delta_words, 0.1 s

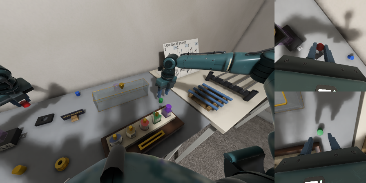R 159 387 417, 0 100 0, 86 0 50, 50. L -542 321 294, -44 87 21, 41 -1 91, 25. Base. Camera 459, 0 66 75, 100 0 0

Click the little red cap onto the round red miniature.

R down 14 away 5 tipaway 0 L right 57 up 4 near 8 cw 1 tipright 1 close 24 B500500500
